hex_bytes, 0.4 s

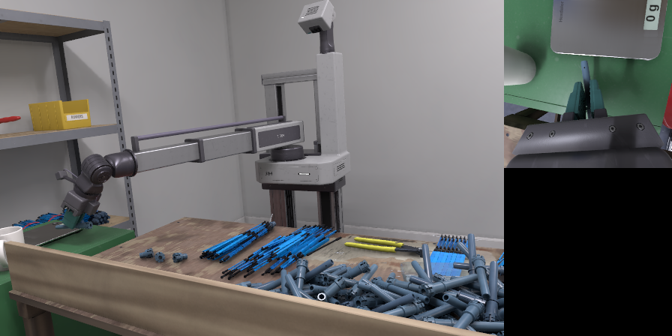R -549 307 1182, -57 81 13, 23 0 97, 11. Base. Camera 378, -1 16 99, 100 8 0

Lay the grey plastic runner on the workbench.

4977B858D8CE8076B6E96800800800
